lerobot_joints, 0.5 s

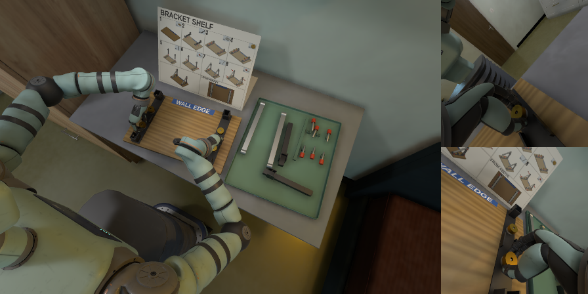R joints 39 27 -38 112 52 -126 111, 488 -123 39, -1 1 -100, 96 -29 -1, 19, tips 13 23 104, 20 56 105, 5 55 105. L joints 76 45 -78 77 152 -124 -91, 450 191 37, 0 -1 -100, 100 -1 0, 19, tips 13 -23 104, 20 -55 106, 5 -54 105. Torso joints 234. Base. Camera 235 -331 833, 31 22 -92, 46 -89 -5
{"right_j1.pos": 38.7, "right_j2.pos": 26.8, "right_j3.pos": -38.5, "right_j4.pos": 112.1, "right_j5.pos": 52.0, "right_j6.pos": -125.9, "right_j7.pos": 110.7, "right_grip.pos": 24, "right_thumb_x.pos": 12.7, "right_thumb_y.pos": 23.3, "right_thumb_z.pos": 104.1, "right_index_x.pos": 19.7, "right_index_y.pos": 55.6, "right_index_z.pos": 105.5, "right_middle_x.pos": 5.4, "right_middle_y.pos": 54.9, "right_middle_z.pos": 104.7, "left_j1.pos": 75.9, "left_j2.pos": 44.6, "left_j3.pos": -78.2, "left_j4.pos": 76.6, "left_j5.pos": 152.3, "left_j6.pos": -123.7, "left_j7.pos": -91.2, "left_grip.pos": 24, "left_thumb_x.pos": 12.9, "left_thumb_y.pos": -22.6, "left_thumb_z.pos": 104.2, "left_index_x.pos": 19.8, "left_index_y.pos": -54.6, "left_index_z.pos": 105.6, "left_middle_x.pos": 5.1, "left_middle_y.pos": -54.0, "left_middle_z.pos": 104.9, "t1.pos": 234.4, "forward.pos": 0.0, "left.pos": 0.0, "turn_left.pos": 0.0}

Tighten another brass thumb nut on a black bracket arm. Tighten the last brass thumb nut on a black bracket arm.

{"right_j1.pos": 38.2, "right_j2.pos": 23.3, "right_j3.pos": -36.5, "right_j4.pos": 111.8, "right_j5.pos": 52.7, "right_j6.pos": -133.3, "right_j7.pos": 115.8, "right_grip.pos": 32, "right_thumb_x.pos": 11.7, "right_thumb_y.pos": 20.6, "right_thumb_z.pos": 104.3, "right_index_x.pos": 19.2, "right_index_y.pos": 58.7, "right_index_z.pos": 105.5, "right_middle_x.pos": 5.6, "right_middle_y.pos": 58.1, "right_middle_z.pos": 105.0, "left_j1.pos": 77.3, "left_j2.pos": 44.1, "left_j3.pos": -79.1, "left_j4.pos": 77.3, "left_j5.pos": 153.2, "left_j6.pos": -126.8, "left_j7.pos": -92.0, "left_grip.pos": 32, "left_thumb_x.pos": 13.0, "left_thumb_y.pos": -19.6, "left_thumb_z.pos": 104.5, "left_index_x.pos": 19.2, "left_index_y.pos": -57.4, "left_index_z.pos": 105.6, "left_middle_x.pos": 5.1, "left_middle_y.pos": -56.9, "left_middle_z.pos": 105.1, "t1.pos": 234.4, "forward.pos": 0.0, "left.pos": 0.1, "turn_left.pos": 0.0}
